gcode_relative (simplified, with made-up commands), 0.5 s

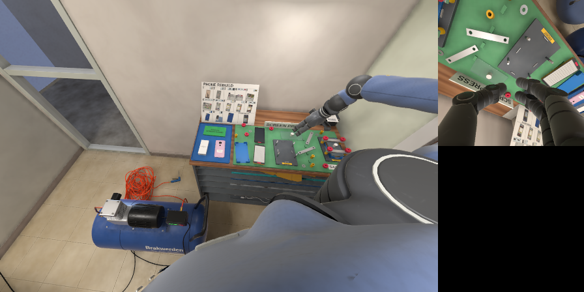R 476 -772 182, 32 6 -95, -3 100 5, 16, tips 0 -20 177, 15 19 178, -15 19 178. Base. Head -28 52. Camera 118 -47 880, 54 -28 -79, -47 -88 -1

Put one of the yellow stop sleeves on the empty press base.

G91 G1 X-89.5 Y-58.6 Z-26.3 A-2.9 B15.7 C16.2 S16.7
